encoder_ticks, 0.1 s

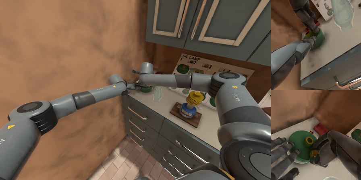R joints 70 63 -79 97 48 -80 103, 673 -286 76, 3 -2 -100, 70 -72 4, 32, tips 17 22 124, 26 71 125, 6 71 125, -13 40 67. L joints 77 23 -81 73 69 -35 19, 651 -145 27, 7 -9 -99, -57 81 -11, 29, tips 58 -103 74, 34 -144 95, 6 -153 101, -22 -144 97. Torso joints 650. Base. Head -16 41. Camera 128 -23 533, 73 -21 -66, -27 -96 0
2846,2768,1149,3149,2591,1132,3215,32,17,22,124,26,71,125,6,71,125,-13,40,67,2928,2306,1121,2881,2838,1644,2263,29,58,-103,74,34,-144,95,6,-153,101,-22,-144,97,650,0,0,2048,1867,2516

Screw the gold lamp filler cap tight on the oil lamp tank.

2846,2763,1148,3139,2592,1136,3211,32,17,22,123,25,70,125,6,71,125,-13,40,67,2937,2284,1115,2843,2882,1612,2234,14,58,-104,74,33,-144,95,6,-133,119,-22,-145,97,649,0,0,2048,1867,2516
